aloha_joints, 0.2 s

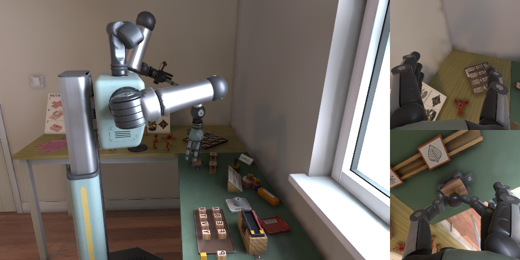R joints 101 -9 -107 90 -71 10 -41, 426 123 71, 0 0 -100, -64 -77 0, 21, tips 0 -20 144, 23 79 144, 0 18 146, -23 78 145. L joints 158 7 93 139 76 -14 -151, 401 567 391, 87 28 -40, 20 -95 -23, 126, tips 0 76 145, 23 -74 147, 0 -74 147, -23 -74 147. Torso joints 699. Base. Camera 34 -1100 627, 28 91 -31, 96 -29 2
[2.759, 0.119, 1.619, 2.423, 1.335, -0.247, -2.643, 1.00, 0.000, 0.076, 0.145, 0.023, -0.074, 0.147, 0.000, -0.074, 0.147, -0.023, -0.074, 0.147, 1.755, -0.158, -1.876, 1.570, -1.232, 0.180, -0.718, 0.17, 0.000, -0.020, 0.144, 0.023, 0.079, 0.144, 0.000, 0.018, 0.146, -0.023, 0.078, 0.145, 0.699, 0.000, 0.000, 0.000]

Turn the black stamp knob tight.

[2.758, 0.120, 1.620, 2.423, 1.335, -0.249, -2.643, 1.00, 0.000, 0.076, 0.145, 0.023, -0.074, 0.147, 0.000, -0.074, 0.147, -0.023, -0.074, 0.147, 1.748, -0.161, -1.873, 1.566, -1.238, 0.174, -0.273, 0.05, 0.000, -0.008, 0.140, 0.023, 0.078, 0.145, 0.000, 0.001, 0.140, -0.023, 0.078, 0.145, 0.700, 0.000, 0.000, 0.000]
